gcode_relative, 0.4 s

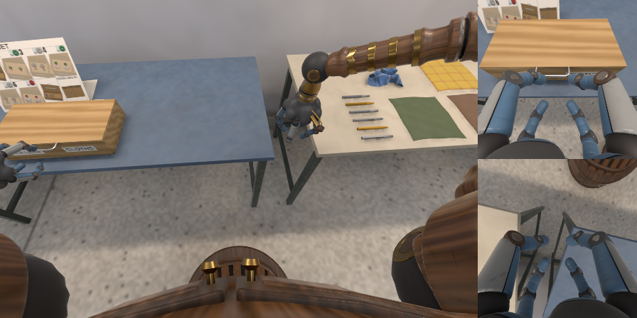R 603 -255 149, 0 0 -100, 51 86 0, 55, tips 0 -37 179, 37 0 179, 0 37 179, -37 0 179. L 544 736 156, 75 1 -66, 47 -71 53, 67, tips 0 43 178, 43 0 178, 0 -43 179, -43 0 178. Base. Camera 103 -2 794, 52 -4 -86, -7 -100 0

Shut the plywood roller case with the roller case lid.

T1 G91 G1 X0.0 Y0.0 Z0.0 A0.0 B0.0 C0.0 S54.5
T2 G91 G1 X-19.3 Y-34.0 Z42.3 A-0.1 B8.6 C-0.5 S77.6
T2 M100 (thumb) 0.0 4.2 0.0
T2 M100 (index) 3.8 0.0 0.0
T2 M100 (middle) 0.0 -3.8 0.0
T2 M100 (ring) -3.9 0.0 0.0
